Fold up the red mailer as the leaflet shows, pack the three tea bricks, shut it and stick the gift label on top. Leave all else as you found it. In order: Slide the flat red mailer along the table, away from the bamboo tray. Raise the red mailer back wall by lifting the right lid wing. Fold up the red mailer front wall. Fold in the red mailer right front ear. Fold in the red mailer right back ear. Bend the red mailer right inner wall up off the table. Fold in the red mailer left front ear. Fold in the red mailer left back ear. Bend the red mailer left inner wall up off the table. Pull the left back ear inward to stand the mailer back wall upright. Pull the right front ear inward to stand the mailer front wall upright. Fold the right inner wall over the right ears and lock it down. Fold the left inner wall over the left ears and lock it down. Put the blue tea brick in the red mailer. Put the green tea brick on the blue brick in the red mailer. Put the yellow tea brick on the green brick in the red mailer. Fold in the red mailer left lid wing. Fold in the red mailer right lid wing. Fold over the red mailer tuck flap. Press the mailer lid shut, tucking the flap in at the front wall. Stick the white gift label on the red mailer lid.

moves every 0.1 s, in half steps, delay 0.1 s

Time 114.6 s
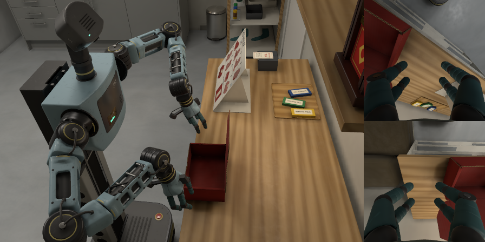C541 R483719396531595500512496599041t518472631i519529631m481529631r481472631e409661342 L499726505524597506450507586064t519540631i519460631m481461631r481539631e471654576

R435462389507504521500 L473490585488436524500
R435460389505504519500 L475490585490436524500
R435460389505502519500 L477492581490440524500
R436462391505502519500e418450521 L483494557492458515500
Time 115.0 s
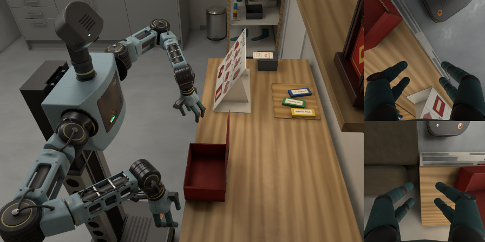C541 R472713377520598504514493599041t518472631i519529631m481529631r481472631e391647343 L495724520508600505421504561064t519540631i519460631m481461631r481539631e458654586

R441464396507502519500 L491498530497478509500
R458474426
R477486459 L498500500
L498500498500500500500
